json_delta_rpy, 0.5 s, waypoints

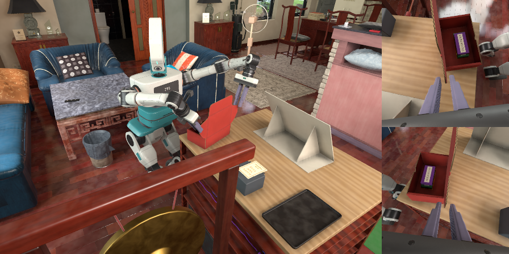R 594 -162 1029, -1 59 -81, 100 1 -1, 21. L 585 175 1048, 0 -37 -93, -100 -3 1, 21. Base. Camera 1313 -899 1680, -61 59 -53, 69 72 0

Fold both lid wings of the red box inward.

{"right": {"position": {"x": -0.5, "y": 19.8, "z": -26.0}, "rotation": {"roll": 0.0, "pitch": 0.0, "yaw": 0.3}, "grip": 0.00}, "left": {"position": {"x": 1.7, "y": -12.7, "z": -30.0}, "rotation": {"roll": -0.1, "pitch": -0.1, "yaw": -0.2}, "grip": 0.00}, "base": {"forward": -0.2, "left": 0.0, "turn_left": 0.0}}
